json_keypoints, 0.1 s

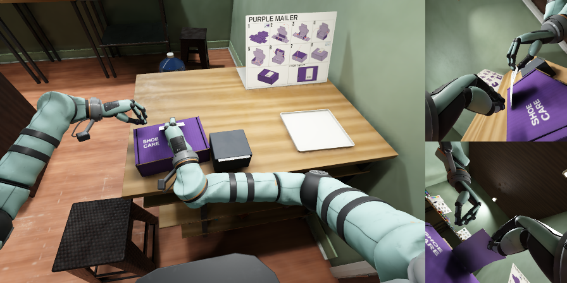R 518 32 968, 88 8 -46, 45 16 88, 0, tips 13 36 104, 17 45 105, 3 44 105. L 574 120 953, 7 -52 -85, -28 81 -52, 0, tips 12 -33 104, 18 -40 105, 4 -41 105. Base. Head -10 46. Camera 125 -13 1386, 61 -12 -79, -17 -99 2
{"right": {"points": [411.8, 22.7, 1023.6, 513.5, 30.7, 959.5, 522.4, 33.8, 977.2], "thumb": [12.8, 35.6, 104.2], "index": [16.9, 44.7, 104.6], "middle": [2.8, 43.8, 104.9]}, "left": {"points": [565.7, 182.3, 1055.3, 570.8, 127.7, 948.1, 576.5, 111.5, 958.5], "thumb": [11.7, -33.2, 104.3], "index": [18.2, -40.1, 104.8], "middle": [3.5, -40.7, 104.9]}, "base": [0.0, 0.0, 0.000], "head": [-0.173, 0.802]}

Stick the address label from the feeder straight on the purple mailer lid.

{"right": {"points": [405.7, 22.9, 1013.3, 507.2, 30.6, 948.9, 516.2, 33.7, 966.5], "thumb": [13.2, 44.7, 100.9], "index": [16.7, 38.3, 102.0], "middle": [3.3, 40.1, 103.1]}, "left": {"points": [565.8, 182.4, 1055.3, 570.9, 127.8, 948.0, 576.5, 111.6, 958.4], "thumb": [12.2, -36.7, 103.3], "index": [18.8, -41.1, 104.8], "middle": [3.6, -40.2, 104.6]}, "base": [-0.1, 0.0, 0.000]}
